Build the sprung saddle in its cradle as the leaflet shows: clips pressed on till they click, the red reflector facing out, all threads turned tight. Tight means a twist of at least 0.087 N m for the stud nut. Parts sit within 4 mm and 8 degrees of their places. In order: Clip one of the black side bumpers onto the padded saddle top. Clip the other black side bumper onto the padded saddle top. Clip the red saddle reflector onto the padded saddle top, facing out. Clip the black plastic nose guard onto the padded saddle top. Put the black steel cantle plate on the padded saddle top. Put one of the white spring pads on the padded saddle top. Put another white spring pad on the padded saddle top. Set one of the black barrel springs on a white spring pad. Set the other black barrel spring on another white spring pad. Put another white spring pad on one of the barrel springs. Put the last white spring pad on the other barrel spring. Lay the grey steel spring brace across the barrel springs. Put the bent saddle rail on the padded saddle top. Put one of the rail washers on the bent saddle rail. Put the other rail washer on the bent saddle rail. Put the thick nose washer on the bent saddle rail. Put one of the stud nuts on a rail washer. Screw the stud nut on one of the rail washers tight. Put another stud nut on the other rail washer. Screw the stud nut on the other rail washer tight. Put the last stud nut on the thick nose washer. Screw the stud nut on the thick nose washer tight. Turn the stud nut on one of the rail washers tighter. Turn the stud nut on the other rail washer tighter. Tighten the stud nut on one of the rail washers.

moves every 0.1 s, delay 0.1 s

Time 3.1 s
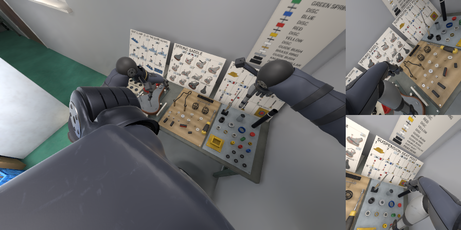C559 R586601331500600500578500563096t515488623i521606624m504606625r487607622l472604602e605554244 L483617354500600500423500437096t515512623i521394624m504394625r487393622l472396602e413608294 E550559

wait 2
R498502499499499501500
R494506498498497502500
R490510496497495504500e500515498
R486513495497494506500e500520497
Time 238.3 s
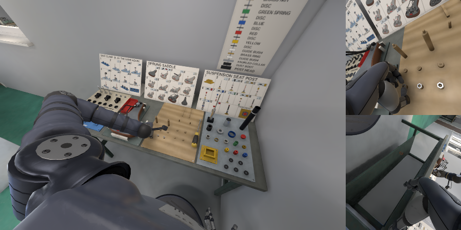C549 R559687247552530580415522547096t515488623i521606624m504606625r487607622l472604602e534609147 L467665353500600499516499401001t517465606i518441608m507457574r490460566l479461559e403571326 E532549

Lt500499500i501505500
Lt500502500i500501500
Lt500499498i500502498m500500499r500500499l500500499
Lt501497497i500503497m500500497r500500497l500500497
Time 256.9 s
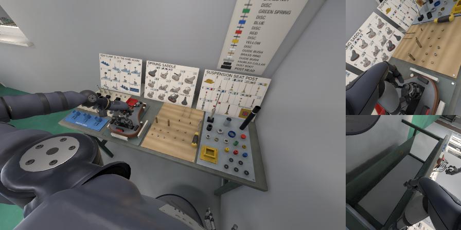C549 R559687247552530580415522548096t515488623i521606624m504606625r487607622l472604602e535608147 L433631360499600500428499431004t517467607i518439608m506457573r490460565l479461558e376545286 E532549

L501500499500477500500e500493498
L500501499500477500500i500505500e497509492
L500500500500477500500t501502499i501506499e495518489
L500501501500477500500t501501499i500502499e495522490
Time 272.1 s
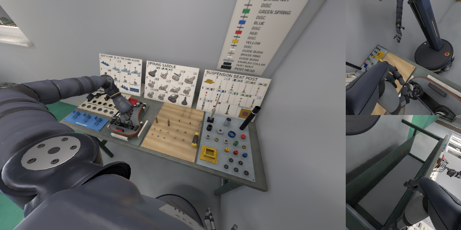C549 R559687247552530580415522547096t515488623i521606624m504606625r487607622l472604602e534609147 L434632359501600500431500573000t517465607i519445608m507455563r490458556l478458551e388555313 E532549

L500500500500474501500t500502500i499497500
L499499501500454500500t500503500i499496500
L499499501500445500500
L498499501500442500500t501500500i499497500m500501505r500501504l500500502e479484460
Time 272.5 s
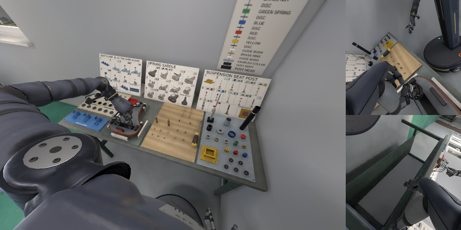C549 R559687247552530580415522548096t515488623i521606624m504606625r487607622l472604602e535609147 L434632359499600500404499527005t517468606i518441608m507455563r490458556l478458551e383551305 E532549

L499499501500442500500t500499500i500498500m500500506l500501503
L499499501501446499500m500500506r500503505l500501503
L499499500501459499500m500500506r500501505l501502506
L499499500501472500500m500501505r500501505
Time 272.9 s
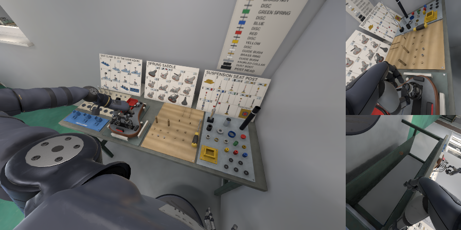C549 R559687247552530580415522548096t515488623i521606624m504606625r487607622l472604602e535609147 L433632360500600499411499455004t517467606i518439608m507456570r490460562l478460555e378544292 E532549

L500500500501479500500r500499503
L500500500501480500500m500500502r500500502
L499500500500480500500l500500501
L500500500500481500500t500495500i500505500r500500501e506482506
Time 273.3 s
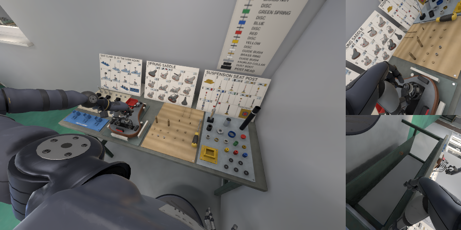C549 R559687247552530580415522548096t515488623i521606624m504606625r487607622l472604602e535609147 L432632360499600500429499430004t517467606i518439608m507457574r490460566l479460559e379537291 E532549

L501500500500483500500
L501499499500485500500i500505500e499499497
L500500500500485499500t501502500i501505500
L500500501500484499500t501501499i501502499
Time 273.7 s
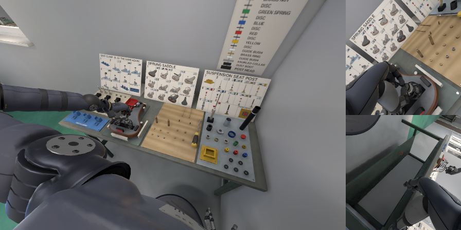C549 R559687247552530580415522547096t515488623i521606624m504606625r487607622l472604602e534609147 L433632360500600500447500415000t517465607i518443609m507457574r490460566l479460559e379536290 E532549

L499501500500484500500t501497497i501504497m500500498r500500498l500500499
L499501500500484501500t501493496i501506495m500500497r500500497l500500497
L499500500500486501500i501507496l501500497
L500500500500491500500t501492496i501508496m500500497r500500497e497512495
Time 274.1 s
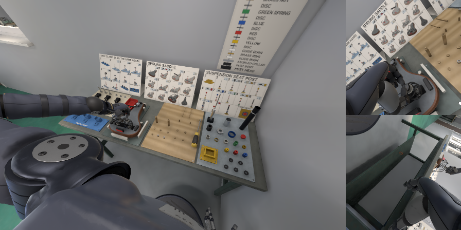C549 R559687247552530580415522548096t515488623i521606624m504606625r487607622l472604602e534609147 L432632360500600500465499406000t517465606i519444607m507456572r490460564l478460558e377540288 E532549

L500500500500498500500m500500497r500500497l501499498
L500500500500507500500m500500497l500500498
L500501500500513500500m500500497r500500497l500500498
L500501500500515500500m500500497l500500498
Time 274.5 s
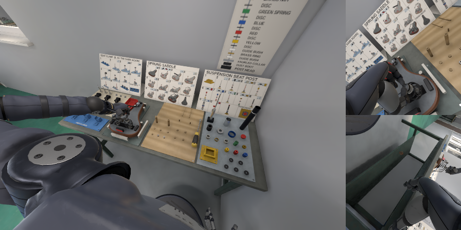C549 R559687247552530580415522547096t515488623i521606624m504606625r487607622l472604602e535609147 L432632360500600500461500408000t517465606i519445607m507456568r490460561l479460555e377541287 E532549

L500501499500515500500m500500497r500499497l500499498
L500501499500516500500
L500501499500516500500m500499497r500499498l500499498
L500501500500515500500
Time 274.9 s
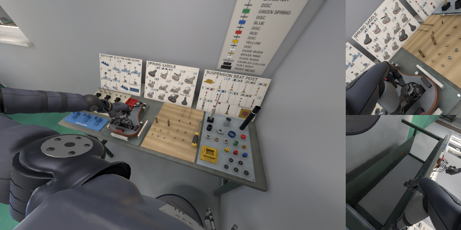C549 R559687247552530580415522548096t515488623i521606624m504606625r487607622l472604602e535609147 L433632360500600500443500418000t517465606i519445607m507456565r490459558l479459553e379536290 E532549

L500501500500516500500
L500501500500517500500i501507497r499499499l500499499
L500501500500518500500
L500501500500518500500
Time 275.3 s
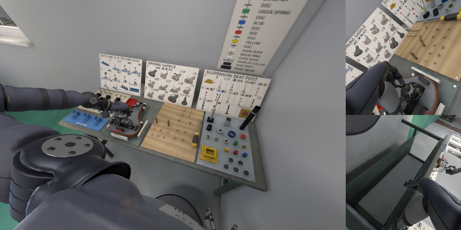C549 R559687247552530580415522548096t515488623i521606624m504606625r487607622l472604602e534609147 L433632360500600500423500436000t518465606i519445608m507455563r490458557l478458551e379539291 E532549

L500501500500519500500r500499499
L500501500500519500500
L501501500500528500500
L501501499499543500500
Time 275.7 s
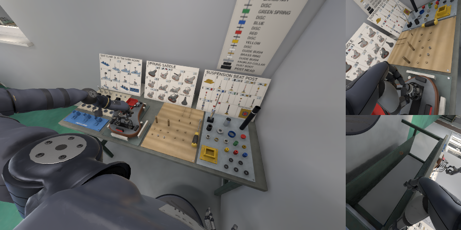C549 R559687247552530580415522548096t515488623i521606624m504606625r487607622l472604602e534609147 L433632360500600500409500458000t518465606i519445608m507455563r490458556l478458551e378543292 E532549

L501501499499554500500
L501501499500557500500
L501501498500557500500
L501501498500556500500
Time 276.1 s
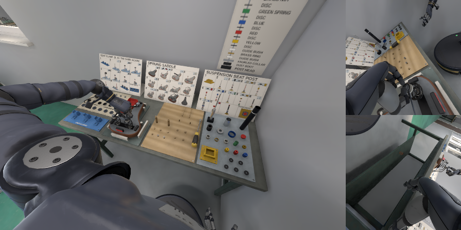C549 R559687247552530580415522547096t515488623i521606624m504606625r487607622l472604602e534609147 L434632359500600500406500533000t517465606i519445608m507455563r490457556l478458551e383551303 E532549

L500501499500543501500
L500501499500521501500
hold
hold
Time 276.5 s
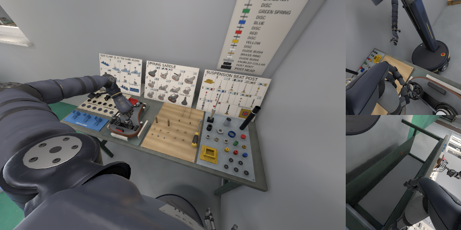C549 R559687247552530580415522548096t515488623i521606624m504606625r487607622l472604602e534609147 L434632359500600500433500574000t517466606i519445608m507455563r490457556l478458551e390556314 E532549

Lt501493497i501505497
L499501500500497500500t500498499i500502499
L499500500500478500500t500501500i500499500
L499500501500457501500t500503500i500498500
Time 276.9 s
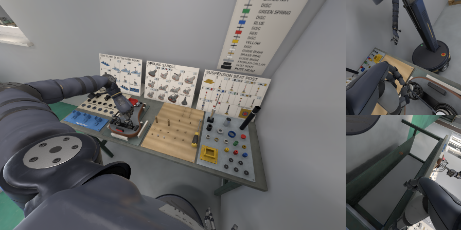C549 R559687247552530580415522548096t515488623i521606624m504606625r487607622l472604602e534609146 L434632359500600500424500565001t517466606i519445608m507455563r490457556l478458551e388555312 E532549

L498499501500445500500t500504500i499496500
L498498501501442500500t500501500
L498498501501441500500i499496500m500501503r500501502l500501502e482480460
L499499501501443500500i500498500m500501507r500501504l500501503
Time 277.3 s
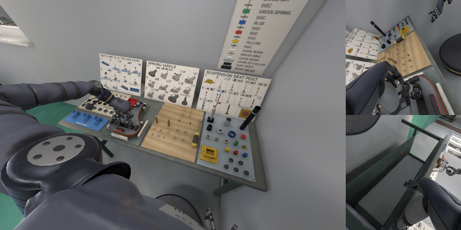C549 R559687247552530580415522548096t515488623i521606624m504606625r487607622l472604602e535609147 L433632360499600499401499489005t517468606i518441608m507456563r490458556l478458551e380547298 E532549

L500499501501456499500m500502507r500503505l501502506
L500499500501471499500t500499500m499500506r500501506l500501503
L500500501501479500500m499500505l501502504
L499500500501481500500r500499503l501501503
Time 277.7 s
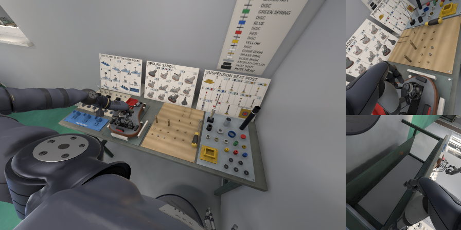C549 R559687247552530580415522548096t515488623i521606624m504606625r487607622l472604602e535609147 L433632360499600499419499442004t517467606i518440608m506457572r490460563l478460556e379540291 E532549

L499500500501481500500r500500502l501501503
L499500500500481500500t500496500i500504500r500500503l500500502e507479507
L500500500500483500500i500505500e506483506
L501500499500486499500t500496500i500505500r500500501
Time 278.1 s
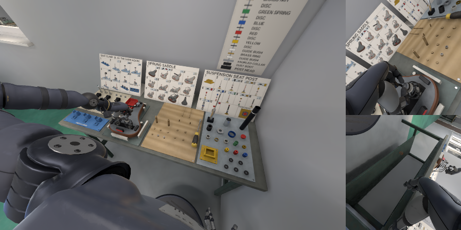C549 R559687247552530580415522548096t515488623i521606624m504606625r487607622l472604602e534609147 L432632360499600500435499424001t517465606i518441608m506457573r490460566l479461559e380534293 E532549

L501500499500487499500t501500500i501505500
L500500500500486500500t501501499i500502499
L500500500500486500500t501498497i501504497m500500499r500500498l501500499
L500501500500487500500m500500497r500500497l501500497
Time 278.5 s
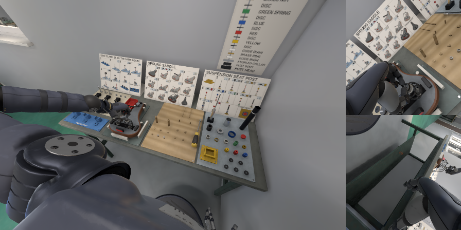C549 R559687247552530580415522548096t515488623i521606624m504606625r487607622l472604602e535609147 L432632360500600500453500412000t517465606i519444608m506457573r490460566l479461559e379536290 E532549

L499501500500487500500t501495498i501505498
L499500500500487501500m500500497r500500497
L500500500500491501500t501494498i501505498m500500497r500500497l500500498
L500501500500496500500t501493497i501506497m500500497l500500498
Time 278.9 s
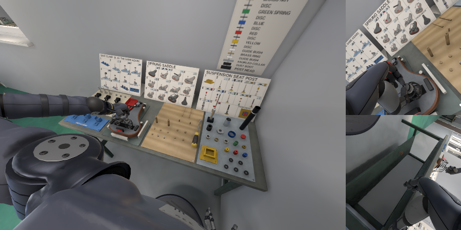C549 R559687247552530580415522548096t515488623i521606624m504606625r487607622l472604602e534609147 L432632360499600500469500405000t517465606i519445608m506457570r490460562l479461556e377540288 E532549

L500501500500502500500m500500497r500500497l500499498
L500501500500508500500
L500501500500511500500t501491496i501508496m500500497r500499497l501499498
L500501500500511500500
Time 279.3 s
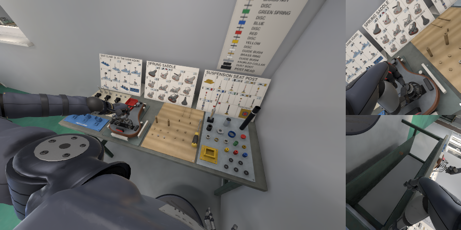C549 R559687247552530580415522547096t515488623i521606624m504606625r487607622l472604602e534609147 L432632360500600500461500408000t517465606i519444608m506457566r490460559l479460554e378538289 E532549

L500501500500511500500m500499498r500499498l500499498
L500501500499511500500
L500501500499511500500m500499498r499499498l500499498
L500501499500512500500
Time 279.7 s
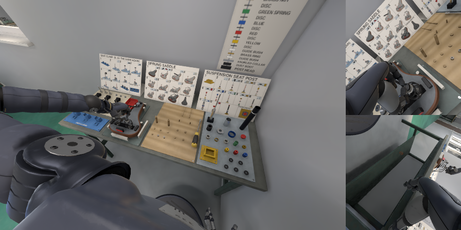C549 R559687247552530580415522548096t515488623i521606624m504606625r487607622l472604602e534609147 L432632360500600499447499415000t517465606i519444608m506456564r490459557l479459552e380533292 E532549

L500501500500512500500e507488510
L500501500500511500500m500499499r500498499
L499501500501513500500
L500501500501516500500
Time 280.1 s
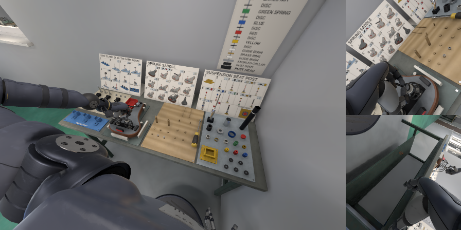C549 R559687247552530580415522548096t515488623i521606624m504606625r487607622l472604602e534609147 L432632360500600500433500426000t517464606i519444608m506455562r490457556l479458551e381532293 E532549

L500501500500519500500
L500501500500519500500
L501501500500519500500
L501501500500519500500
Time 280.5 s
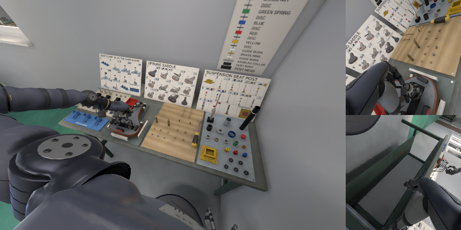C549 R559687247552530580415522547096t515488623i521606624m504606625r487607622l472604602e534609147 L433632360500600500415500447000t517464606i519444608m506455562r490457556l479458551e378541292 E532549

L501501500499529500500
L501502499499545500500
L501502499500556500500
L501502498500559500500
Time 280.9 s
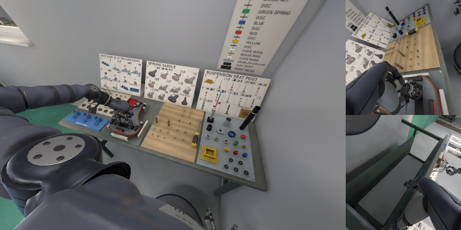C549 R559687247552530580415522547096t515488623i521606624m504606625r487607622l472604602e535609147 L433632360500600500400500504000t517464606i519444608m506455562r490457556l479458551e381549300 E532549

L501501498500557500500
L501501498499555500500t502493496i502508496
L500501498499541501500t501496498i501504498
L500501498500520501500t499500500i500499500
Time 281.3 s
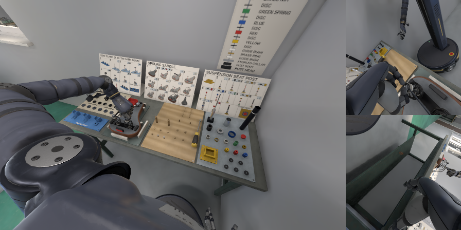C549 R559687247552530580415522547096t515488623i521606624m504606625r487607622l472604602e534609147 L434632359501600500427501568000t517465606i519445608m506455562r490457556l479458551e388554311 E532549

L499501499500491501500t500501500i499498500
L499500500500464500500t500503500i499496500
L498499501500448500500t500503501
L498499501501443500500t500502500i499496500m500500501r500501501l500500501
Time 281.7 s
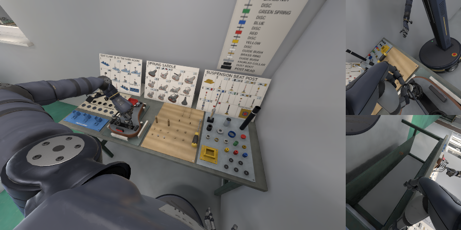C549 R559687247552530580415522548096t515488623i521606624m504606625r487607622l472604602e535609147 L434632359500600499408500539004t517467607i518442608m506455562r490457556l479458551e385552307 E532549

L499499501501441500500t501500500m500501505r500502504l500501504
L499499501501440500500m500501506l501503504e485477462
L499499501501450500500m500500506r500502506l501502505
L499498501501466499500m500500506r500500504l500500503
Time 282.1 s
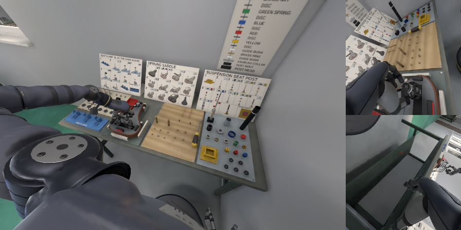C549 R559687248552530580415522548096t515488623i521606624m504606625r487607622l472604602e535609147 L433632360499600499408499460005t518467607i518439608m506456568r490459560l479461555e379543294 E532549

L499499501501477499500m500500503r500500504l500500503
L499500501500481500500m500500502r500500502l500500503
L499500500500481500500m500500502r500500502
L499500500501481500500r500500502
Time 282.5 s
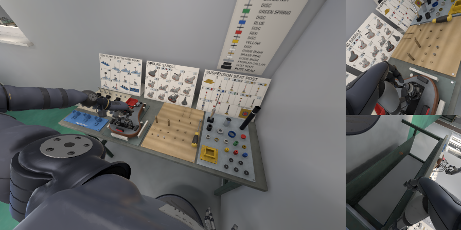C549 R559687247552530580415522548096t515488623i521606624m504606625r487607622l472604602e535609147 L432632360500600499425499433005t518467607i518439608m506456571r490459564l479461559e380536292 E532549

L500500500501483500500t500495500i501506500m500501503r500501502e511476512
L501500500500486500500
L502500499499489499500
L501500499500490499500t500503499i501506499
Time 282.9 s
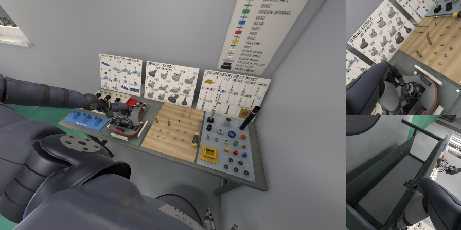C549 R559687247552530580415522548096t515488623i521606624m504606625r487607622l472604602e534609147 L432632360500600499441499419000t517465607i519443609m506457574r490460566l479461559e383529295 E532549

L500500500500490500500t501500498i500503498e492514490
L499501500500489501500t501496496i501506496m500500497r500500497l500500498
L499501500500489501500t501493496i501507494l501500497
L499500500500489500500i502507496m500500497r500500497
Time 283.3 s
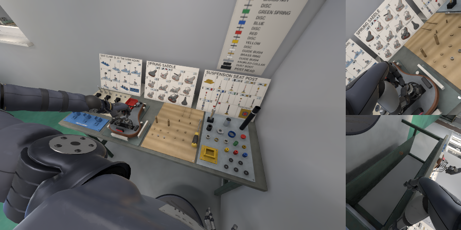C549 R559687247552530580415522548096t515488623i521606624m504606625r487607622l472604602e534609147 L432632360500600500452499412000t517466606i519444608m506457573r490460565l479461558e380533292 E532549

L499501500500490500500t501492497i502508496m500500497r500500497l501499498
L500501500500490500500m500500497r500500497l500500498
L500501499500491500500m500500497l500500498
L500501499500494500500m500500497r500500497l500500498
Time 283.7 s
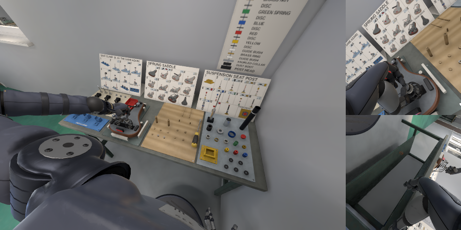C549 R559687247552530580415522547096t515488623i521606624m504606625r487607622l472604602e535609147 L432632360500600500466500406000t517465606i520445608m506457569r490460561l479460555e378537290 E532549

hold
L500501499500504500500m500500497r500499497l500499498
L500501499499509500500
L500501500499511500500
